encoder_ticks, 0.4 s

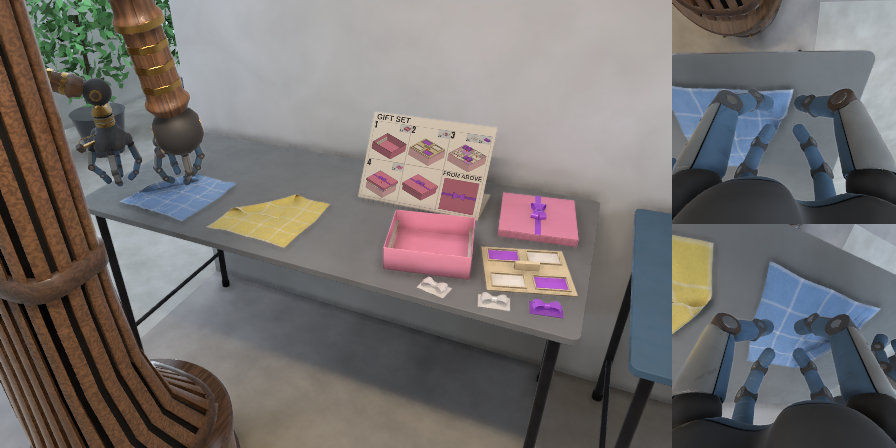R joints 46 8 -92 91 9 -82 -16, 476 74 123, 11 12 -99, 45 88 16, 48, tips 0 -34 179, 34 0 179, 0 34 179, -34 0 179. L joints 82 50 -134 103 36 -68 4, 421 294 97, 0 0 -100, -70 71 0, 48, tips 0 34 179, 34 0 179, 0 -34 179, -34 0 179. Torso joints 681. Base. Camera -677 -1068 858, 76 39 -52, 45 -89 -3
2571,2144,997,3089,2145,1119,1861,48,0,-34,179,34,0,179,0,34,179,-34,0,179,2976,2614,524,3215,2459,1278,2090,48,0,34,179,34,0,179,0,-34,179,-34,0,179,681,0,0,2048

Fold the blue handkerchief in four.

2486,2245,939,3070,2246,1130,2066,48,0,-34,179,34,0,179,0,34,179,-34,0,179,2976,2614,524,3215,2459,1278,2090,48,0,34,179,34,0,178,0,-34,178,-34,0,178,681,0,0,2048
